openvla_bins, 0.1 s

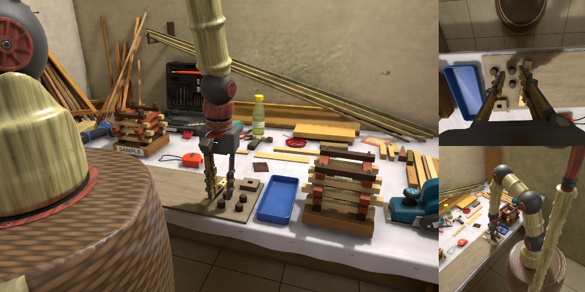R 4 119 836, 3 92 40, -94 -12 33, 33. Base. Camera 503, -3 -92 -40

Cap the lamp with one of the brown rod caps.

128 133 130 128 128 128 64 128 128 128
